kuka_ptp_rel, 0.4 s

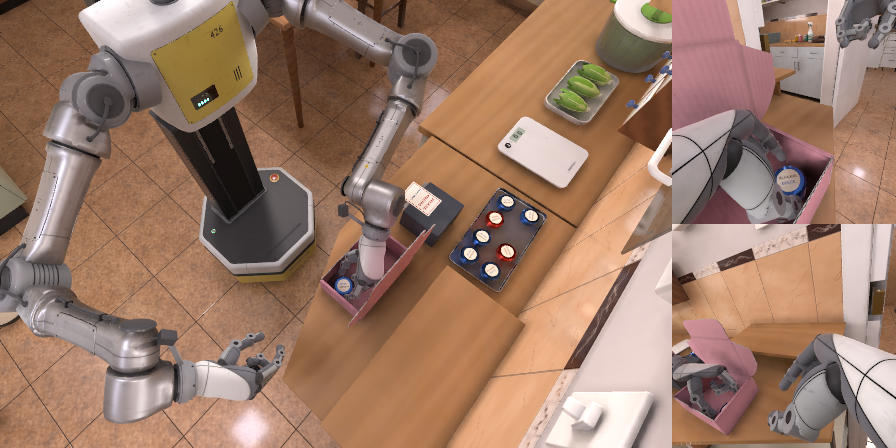R joints 28 64 -11 100 102 -60 28, 647 -338 168, -13 73 -67, 98 18 0, 16, tips 15 28 134, 17 73 135, 7 47 80, -11 43 71. L joints 74 33 -86 93 61 -27 63, 653 -119 37, -25 -44 -86, -82 57 -5, 31, tips 13 -18 134, 16 -84 136, 7 -48 74, -11 -44 66. Torso joints 739. Base. Camera 806 -311 896, -29 31 -90, 74 67 -1

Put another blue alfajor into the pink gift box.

R: PTP_REL {A1 0.11, A2 0.06, A3 -0.03, A4 0.10, A5 -0.04, A6 -0.03, A7 0.19}
R: GRIP(16.9)
L: PTP_REL {A1 3.95, A2 7.34, A3 2.23, A4 8.97, A5 -0.72, A6 -6.08, A7 7.57}
L: GRIP(30.9)
L: SET_middle({middle_x 0.0, middle_y 0.4, middle_z 3.1})
L: SET_ring({ring_x 0.0, ring_y 0.6, ring_z 2.1})
SET_torso({t1 -1.1})
